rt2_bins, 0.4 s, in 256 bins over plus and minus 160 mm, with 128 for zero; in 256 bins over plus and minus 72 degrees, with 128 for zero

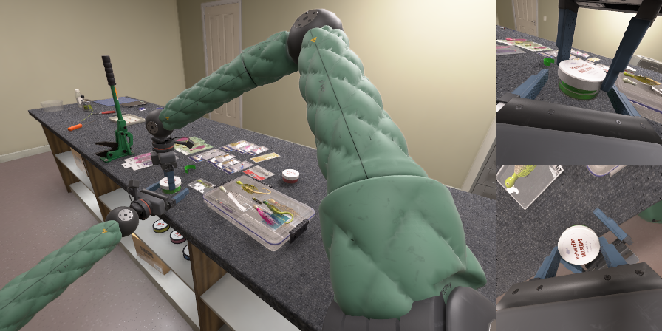R 815 -446 1003, 0 0 -100, -93 37 0, 71. L 815 -452 971, 25 -97 0, -97 -25 0, 110. Camera 126 -76 1432, 59 -67 -45, -75 -66 0

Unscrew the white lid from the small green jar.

0 128 128 128 128 128 128 112 128 128 128 128 128 128 93
